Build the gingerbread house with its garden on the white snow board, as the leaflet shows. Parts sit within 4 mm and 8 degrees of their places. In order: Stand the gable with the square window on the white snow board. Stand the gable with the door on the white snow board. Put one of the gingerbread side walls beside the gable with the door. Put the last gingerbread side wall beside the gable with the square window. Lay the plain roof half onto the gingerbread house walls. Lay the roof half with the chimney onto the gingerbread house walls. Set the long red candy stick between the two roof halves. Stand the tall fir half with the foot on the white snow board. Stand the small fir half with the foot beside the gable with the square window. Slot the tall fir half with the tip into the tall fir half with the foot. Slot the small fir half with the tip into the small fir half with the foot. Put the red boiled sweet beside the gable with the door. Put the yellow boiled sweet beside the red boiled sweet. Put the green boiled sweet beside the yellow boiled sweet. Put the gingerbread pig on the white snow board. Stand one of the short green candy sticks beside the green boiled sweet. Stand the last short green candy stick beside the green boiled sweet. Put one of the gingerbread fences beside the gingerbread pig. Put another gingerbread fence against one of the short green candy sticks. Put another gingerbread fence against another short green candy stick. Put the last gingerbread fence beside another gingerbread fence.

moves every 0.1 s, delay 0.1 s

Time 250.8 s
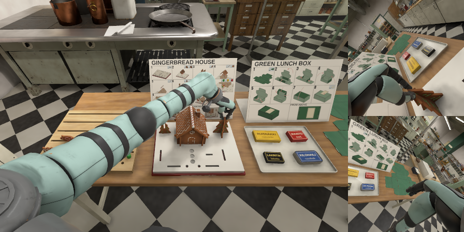C546 R625552282499600499573501569081t513490603i518589604m503590605e625520194 L552627371509600502400509497001t512471605i513453606m505462554e475580320

L498499499t500507499i499490499m500501504
Li500495499m500500505
Lt501500500i500499498m500500503
Lt500497500i500501499m500500502
Lm500500502
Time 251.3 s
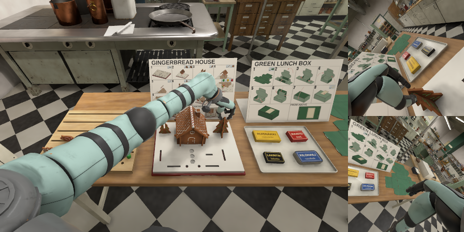C546 R625552282499600499573501569081t513490603i518589604m503590605e625520194 L552627371509600502400509497010t513477604i513447606m505463559e475580319

Lt500497500
Lm500500502
hold
hold
L498489499t500502500i500498500
L498478499
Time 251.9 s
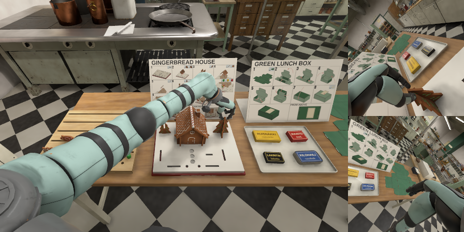C546 R625552282499600499573501569081t513490603i518589604m503590605e625520194 L552625371509600502400509497006t513474604i513447605m505463562e474580320

L496470499500499500500t500502500
L492464499500497499500
L481464497500493499500
L470470496499489500500
L460483495499486500500
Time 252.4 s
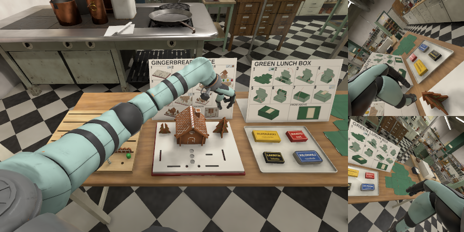C546 R625552282499600499573501569081t513490603i518589604m503590605e625520194 L545608370509600503401509486009t512476604i513446605m505463562e461580324

L455496495499484500500
L453504495499483500500
L454508495499483500500
L454510495499483500500
L454510495499483500500
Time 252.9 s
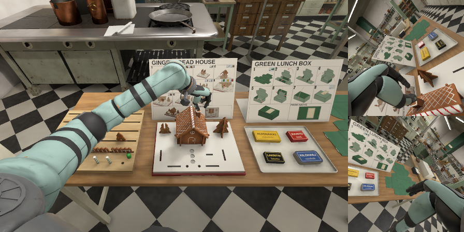C546 R625552282499600499573501569081t513490603i518589604m503590605e625520194 L520610368508600506411510455009t512476604i513446605m505463562e435588320

L454510495499483500500
L453509496499482500500e464509482
L453510496499482500500e466508480
L453510495499483501500e467505480
L454510495499483501500
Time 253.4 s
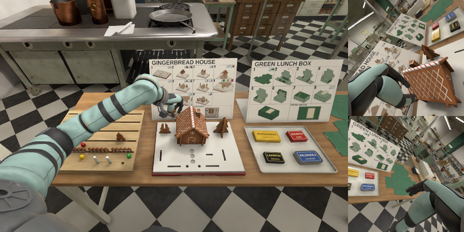C546 R625552282499600499573501569081t513490603i518589604m503590605e625520194 L495616365506600507431509429009t512476604i513446605m505463562e414592310

L454510495499482500500
L454509495499482500500
L454509496500483501500
L454510496500483501500
L455510495499483500500
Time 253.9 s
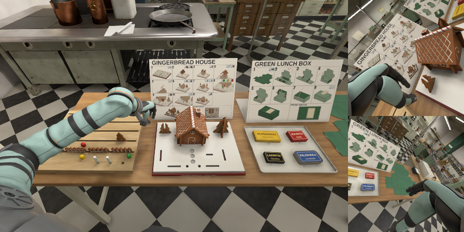C546 R625552282499600499573501569081t513490603i518589604m503590605e625520194 L470622363504600508458508410009t512476604i513446605m505463562e398592297

L455509495499483500500
L454509495500482501500e482500475
L455509495500482501500
L457510495499483501500
L465513496500487501500
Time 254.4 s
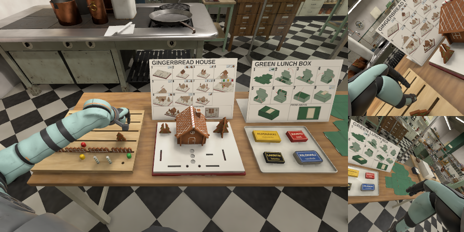C546 R625552282499600499573501569081t513490603i518589604m503590605e626520194 L445628361501600507490507401009t512476604i513446605m505463562e388590283

L475516497500490501500
L487520498
L496521499
L500513499
hold
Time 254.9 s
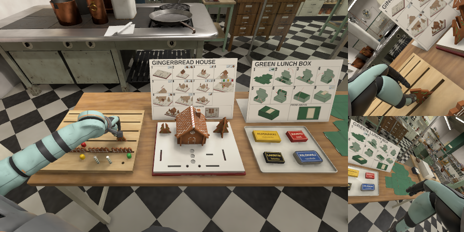C546 R625552282499600499573501569081t513490603i518589604m503590605e626520194 L438638360500600507499507400009t512476604i513446605m505463562e388594278

hold
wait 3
L501498499
hold
hold
hold
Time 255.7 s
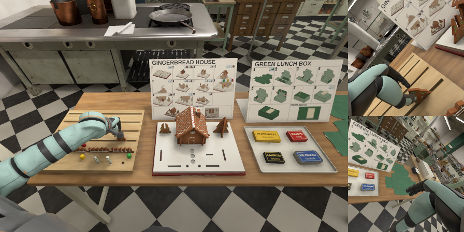C546 R625552282499600499573501569081t513490603i518589604m503590605e626520194 L439638360500600507499507400009t512476604i513446605m505463562e388594278

Lt500495500i500505500
hold
Lt500495500i500505500
Lt500496500i501506500
Lt500496500i501505500
Lt500496500i501506500
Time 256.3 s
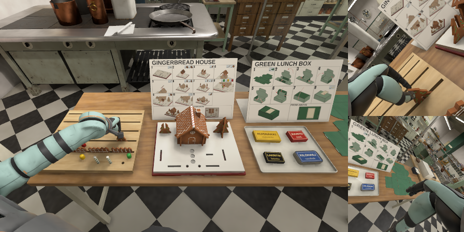C546 R625552282499600499573501569081t513490603i518589604m503590605e626520194 L439638360500600507499507400000t513470605i514453606m505463562e388594278

Lt500499499i500503499
Lt501495498i501507497m500501499
Lt501493497i501507497m500500497
Lt501492498
Lm500500497
Lm500500497
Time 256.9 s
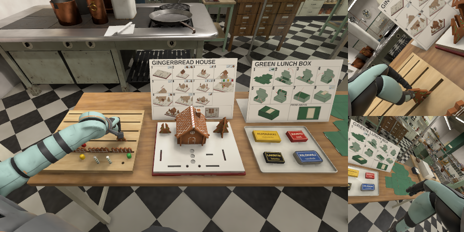C546 R625552282499600499573501569081t513490603i518589604m503590605e626520194 L439638360500600507499507400000t513469604i514455605m505463558e388594278

hold
hold
L500487499m500500498
L500477500
L503477500500503500500
L507481500500507500500
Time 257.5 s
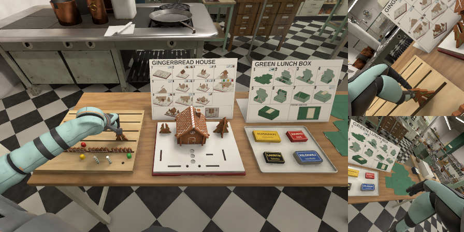C546 R625552282499600499573501569081t513490603i518589604m503590605e626520194 L439631360500600507497507400000t513469604i514455605m505463555e387591280

L512485502500511499500
L516488503500514499500
L517490503500516500500
L517490503500517500500
L518490504500518500500
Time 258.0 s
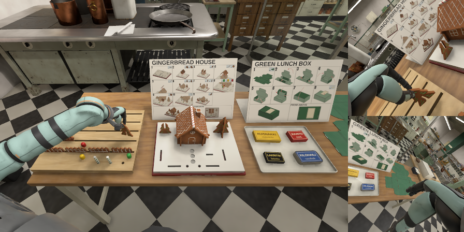C546 R625552282499600499573501569081t513490603i518589604m503590605e626520194 L448625362502600507470507405000t513469604i514455605m505463555e386586285

L518490504500518499500
L518489503500517499500
L518489503500517500500
L518490503500517500500
L518490503500517499500
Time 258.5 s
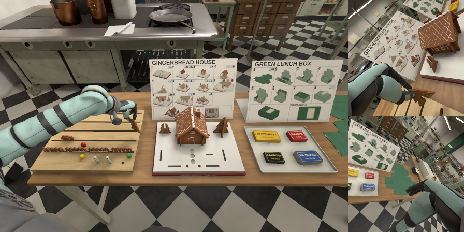C546 R625552282499600499573501569081t513490603i518589604m503590605e626520194 L458620364504600506440507420000t513469604i514455605m505463555e389582293

L519489503500517499500
L519490503500517500500
L518490503500517500500
L518490503500518499500
L518490503500517499500
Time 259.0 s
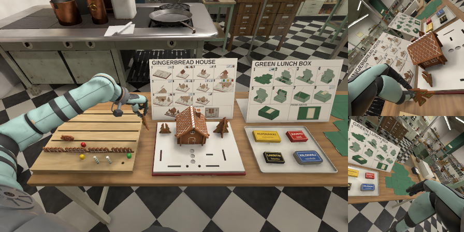C546 R625552282499600499573501569081t513490603i518589604m503590605e626520194 L469615367506600504417507445000t513469604i514455605m505463555e395580302

L518490504500517500500
L518490504500517500500
L518490503500517500500
L518490503500517500500
L518490503501517500500
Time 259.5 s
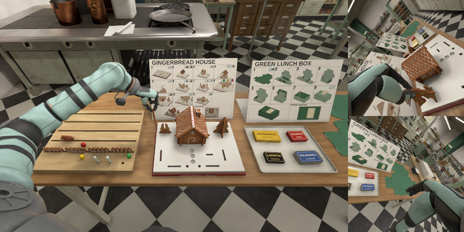C546 R625552282499600499573501569081t513490603i518589604m503590605e625520194 L479611369507600502404507475000t513469604i514455605m505463555e405580311

L518491503501516500500
L516492502500515500500
L512498501500511500500
L508505501500507500500
L503508500
